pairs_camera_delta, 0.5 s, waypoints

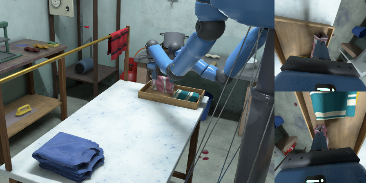R 215 -71 1879, 0 80 60, -40 55 -74, 3. L 111 -92 1915, 11 79 61, 37 -60 71, 3. Base. Camera 759, 5 -92 -39

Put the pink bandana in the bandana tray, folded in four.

R: position x=-15 y=+41 z=-19 rotation rx=+6.0 ry=+1.1 rz=-1.0 grip=-1 | L: position x=-15 y=+41 z=-19 rotation rx=+6.2 ry=+1.1 rz=-2.9 grip=-3
